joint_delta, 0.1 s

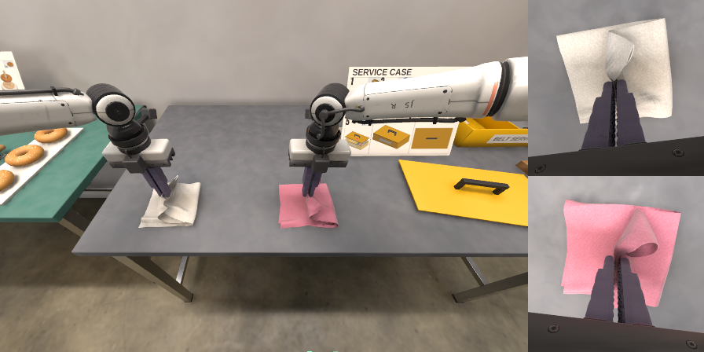R joints 104 26 -116 92 -77 70 62, 486 -123 65, 0 -1 -100, -2 -100 1, 6. L joints 104 50 -116 96 98 -74 46, 483 281 66, 0 0 -100, 4 -100 0, 4. Torso joints 385. Base. Head 0 48. Camera 149 0 502, 67 0 -74, 0 -100 0

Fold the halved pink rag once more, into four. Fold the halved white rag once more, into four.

R477458503476491486522499 L484530494494483511470502 B500500500
